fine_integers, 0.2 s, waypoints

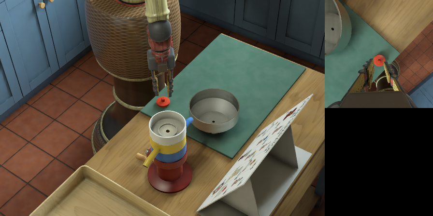R 385 -214 81, -1 1 -100, -63 -78 0, 32. Camera 1427 -1200 1444, -51 48 -71, 71 70 -4
38500,-21385,8109,-29542,10470,145,3200

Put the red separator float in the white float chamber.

38359,-21526,5309,-29641,10576,127,3198
